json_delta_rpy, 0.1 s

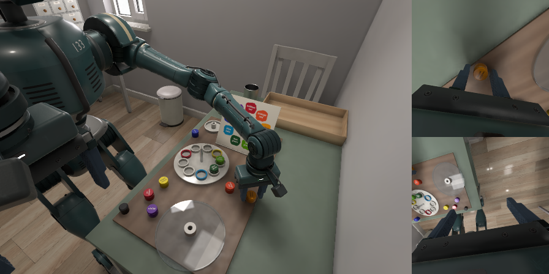R 438 -220 338, 0 0 -100, 0 -100 0, 110. L 597 138 33, 1 1 -100, -77 -64 -1, 43. Base. Camera 653 -244 566, -38 67 -64, 87 49 0

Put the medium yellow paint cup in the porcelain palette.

{"left": {"grip": 0.23}}
